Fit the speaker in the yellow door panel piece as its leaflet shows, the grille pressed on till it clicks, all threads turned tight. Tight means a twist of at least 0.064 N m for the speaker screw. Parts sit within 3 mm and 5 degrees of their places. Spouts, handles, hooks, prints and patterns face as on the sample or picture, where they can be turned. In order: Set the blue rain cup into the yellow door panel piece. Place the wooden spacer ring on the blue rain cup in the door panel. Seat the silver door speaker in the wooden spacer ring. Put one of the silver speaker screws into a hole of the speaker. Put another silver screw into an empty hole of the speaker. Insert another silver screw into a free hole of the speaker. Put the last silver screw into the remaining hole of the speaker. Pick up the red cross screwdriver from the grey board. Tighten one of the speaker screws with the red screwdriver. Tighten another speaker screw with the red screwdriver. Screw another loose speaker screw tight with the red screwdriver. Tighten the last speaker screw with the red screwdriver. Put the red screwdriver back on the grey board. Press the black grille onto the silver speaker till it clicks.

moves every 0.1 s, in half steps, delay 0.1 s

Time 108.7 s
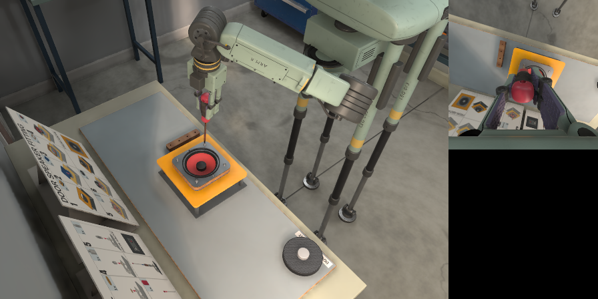C549 R485667437494600507586509449029e571641415

R501500498508378497500e511502499
R500500500508376497500e510502498
R500500500508374497500e505504497
R500500500508376497500e504504498
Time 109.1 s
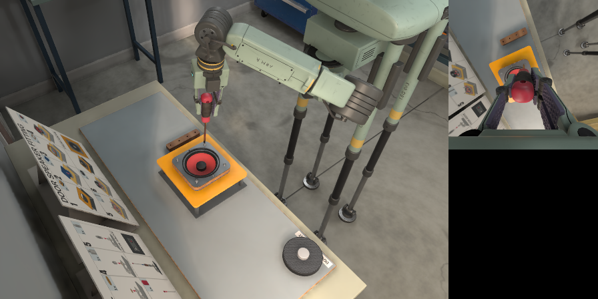C549 R485668437489599506593508535029e573642414

R500500500508376497500e504500501
R500500500510374498500e502496501
R500500500510376498500e499496502
R500500500508374497500e493498502
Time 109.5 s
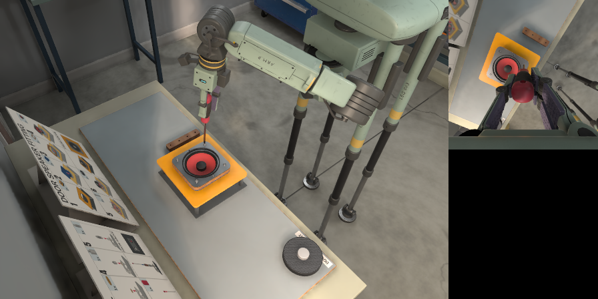C549 R485668437488599502531502595029e574641414

R500500500508376497500e487500502
R500500500508376497500e486500501
R500500500508376497500e486498501
R500500500508374497500e486498501
